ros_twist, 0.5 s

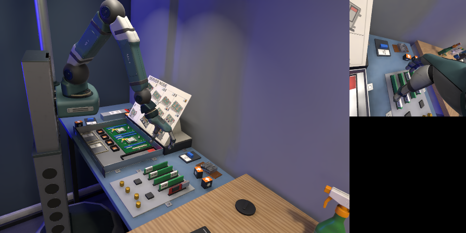R 382 -308 984, -9 0 -100, 76 -64 -7, 77, tips 15 0 126, 24 90 125, 6 93 125. Base. Camera -15 -1185 1548, 42 81 -40, 90 -42 9

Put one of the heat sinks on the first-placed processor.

twist: {linear: {x: 0.188, y: -0.088, z: -0.074}, angular: {x: 0.18, y: -0.45, z: -0.53}}
gripper: {position: 0.070}
thumb: {thumb_x: 0.000, thumb_y: 0.004, thumb_z: 0.000}
index: {index_x: 0.000, index_y: 0.001, index_z: 0.002}
middle: {middle_x: 0.000, middle_y: -0.002, middle_z: 0.000}
cmd_vel: {linear: {x: 0.000, y: 0.000}, angular: {z: 0.000}}
